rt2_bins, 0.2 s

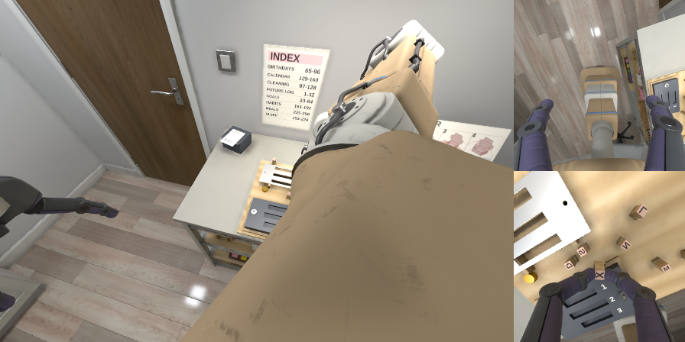R 93 -498 88, 0 0 -100, -95 30 0, 8, tips 0 -12 145, 0 13 146. L 347 -2 408, 0 0 -100, 0 -100 0, 126, tips 0 75 146, 0 -74 147. Base. Head -60 50. Camera 52 -71 699, 32 -56 -77, -87 -50 0

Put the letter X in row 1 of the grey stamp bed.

0 161 152 124 128 128 43 255 128 128 128 128 128 128 128 128 128 128 128 128 0 128 128 128 128 128 128 128 128 128 128 128
